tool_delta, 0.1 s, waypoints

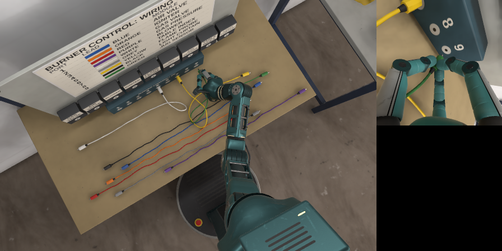R 60 1226 380, -42 56 71, 60 -41 68, 5, tips 0 -14 152, 3 2 147, -13 7 151. Base. Camera 1281, 0 99 13, 100 0 0

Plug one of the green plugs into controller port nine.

R502501503500500500495t500507497i501500501m508493496 B500500500
